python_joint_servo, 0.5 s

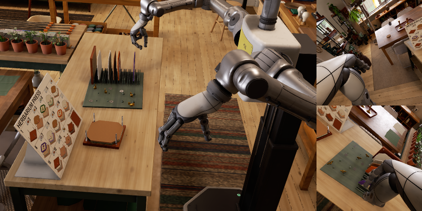R joints 35 87 -36 112 80 -74 34, 546 -486 270, -36 0 -93, 93 2 -36, 10, tips 16 37 134, 26 64 136, 6 63 136, -11 43 72. L joints 127 130 -102 99 -87 80 -172, 403 614 514, 0 -1 -100, -97 -26 0, 104, tips 9 10 133, 25 -112 135, 6 -113 135, -11 -113 131. Torso joints 833. Base. Camera 506 1358 1107, -3 -83 -55, -100 0 6
right.servo_j([0.607, 1.516, -0.632, 1.959, 1.401, -1.284, 0.597])
right.gripper.move(0.010)
right.move_thumb(0.016, 0.037, 0.134)
right.move_index(0.026, 0.064, 0.136)
right.move_middle(0.006, 0.063, 0.136)
right.move_ring(-0.011, 0.043, 0.072)
left.servo_j([2.210, 2.275, -1.784, 1.728, -1.519, 1.398, -3.009])
left.gripper.move(0.104)
left.move_thumb(0.009, 0.010, 0.133)
left.move_index(0.025, -0.112, 0.135)
left.move_middle(0.006, -0.113, 0.135)
left.move_ring(-0.011, -0.113, 0.131)
torso.move(0.833)
base.move(0.000, 0.000, 0.000)

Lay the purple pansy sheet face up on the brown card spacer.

right.servo_j([0.200, 1.626, -0.550, 1.917, 1.000, -0.551, 0.718])
right.move_thumb(0.017, 0.038, 0.134)
right.move_ring(-0.011, 0.043, 0.071)
left.servo_j([2.210, 2.269, -1.781, 1.724, -1.520, 1.401, -3.007])
torso.move(0.831)
